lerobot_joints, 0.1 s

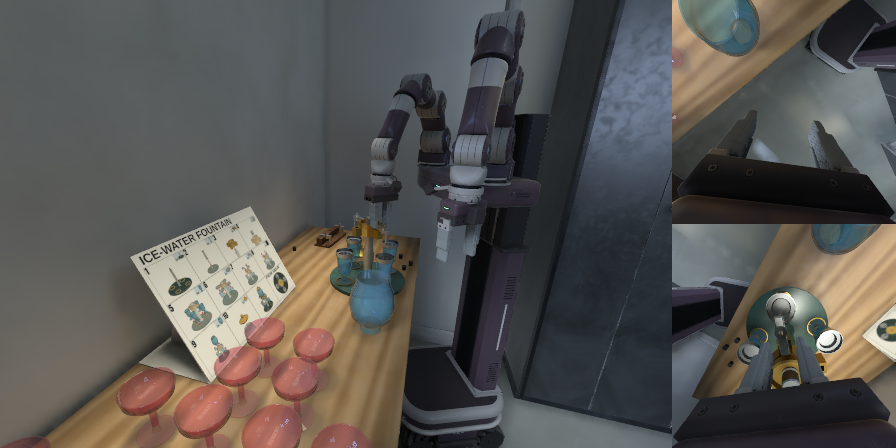R joints -48 37 27 74 0 41 116, 370 152 225, 0 0 -100, 93 36 0, 34. L joints 50 15 33 109 0 22 60, 269 436 242, 1 1 -100, -94 -34 -1, 73. Torso joints 845. Base. Camera 622 1030 507, -12 -95 -30, -99 12 1
{"right_j1.pos": -47.6, "right_j2.pos": 37.4, "right_j3.pos": 27.2, "right_j4.pos": 74.4, "right_j5.pos": 0.2, "right_j6.pos": 40.7, "right_j7.pos": 116.1, "right_grip.pos": 36, "left_j1.pos": 49.7, "left_j2.pos": 14.7, "left_j3.pos": 33.4, "left_j4.pos": 109.2, "left_j5.pos": -0.2, "left_j6.pos": 22.1, "left_j7.pos": 60.1, "left_grip.pos": 78, "t1.pos": 845.5, "forward.pos": 0.0, "left.pos": 0.0, "turn_left.pos": 0.0}

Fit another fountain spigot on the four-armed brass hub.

{"right_j1.pos": -46.5, "right_j2.pos": 32.4, "right_j3.pos": 27.3, "right_j4.pos": 77.9, "right_j5.pos": 0.2, "right_j6.pos": 42.3, "right_j7.pos": 110.0, "right_grip.pos": 36, "left_j1.pos": 49.7, "left_j2.pos": 14.7, "left_j3.pos": 33.4, "left_j4.pos": 109.2, "left_j5.pos": -0.2, "left_j6.pos": 22.0, "left_j7.pos": 60.1, "left_grip.pos": 78, "t1.pos": 845.5, "forward.pos": 0.0, "left.pos": -0.2, "turn_left.pos": 0.0}
